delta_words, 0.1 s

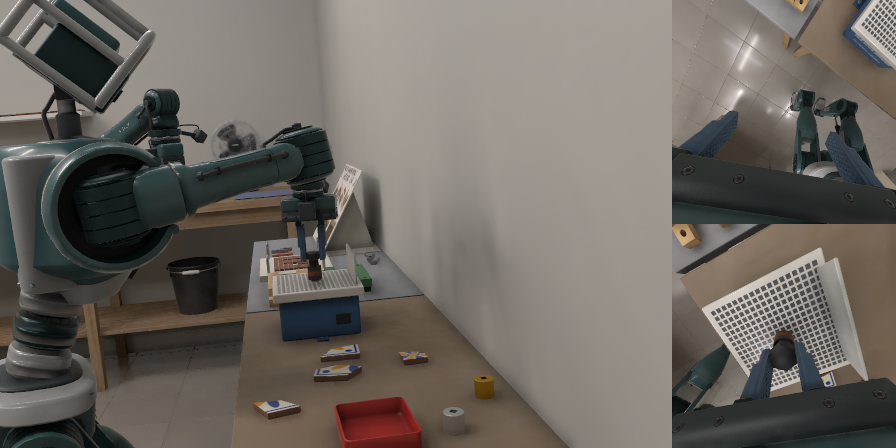R -69 266 1407, 0 100 0, 100 0 -10, 28. L -372 137 1508, 0 100 0, 45 0 -89, 110. Base. Camera 422, -1 14 99, 100 8 0

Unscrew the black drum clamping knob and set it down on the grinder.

R right 2 up 1 away 1 ccw 2 open 16 L right 0
